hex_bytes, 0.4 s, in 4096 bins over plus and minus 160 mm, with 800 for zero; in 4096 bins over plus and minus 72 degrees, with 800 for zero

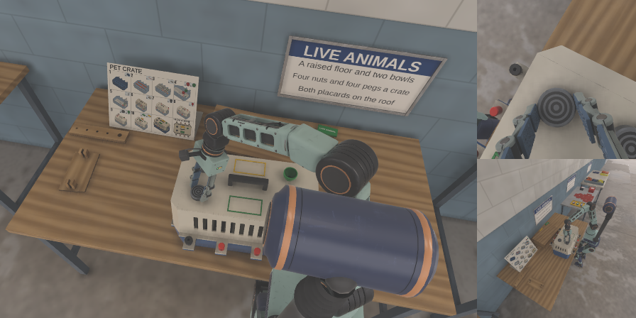R -78 888 516, -23 96 -15, -58 -1 81, 52. Base. Camera 1192, 4 81 58, 100 -5 0

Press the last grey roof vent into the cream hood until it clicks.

7C47EA8BA8087FB804B29800800800
